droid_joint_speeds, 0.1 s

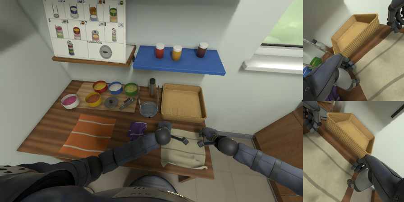R joints 20 60 -66 112 9 -47 66, 419 -255 52, -2 0 -100, 99 13 -2, 32, tips 15 23 124, 21 70 125, 4 70 125, -12 71 121, -28 73 109. L joints 15 8 -59 96 -12 -74 54, 425 -40 52, -1 0 -100, -99 15 1, 31, tips 15 -24 124, 21 -70 125, 4 -70 125, -13 -70 121, -28 -73 109. Torso joints 846. Base. Head 8 52. Camera 125 10 751, 61 9 -79, 14 -99 0

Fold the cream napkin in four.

[0.27, -0.16, -0.15, -0.30, 0.15, 0.08, -0.10, 0.57, 0.000, -0.014, -0.001, 0.000, 0.016, -0.002, 0.000, 0.013, 0.000, 0.000, 0.017, 0.000, 0.005, 0.013, 0.000, 0.15, -0.03, 0.08, -0.27, 0.14, 0.18, -0.07, 0.58, -0.001, 0.013, -0.001, 0.000, -0.018, 0.000, 0.000, -0.012, -0.001, 0.000, -0.015, 0.000, -0.001, -0.014, 0.000, -0.002, 0.000, 0.000, 0.00, 0.00, 0.00]
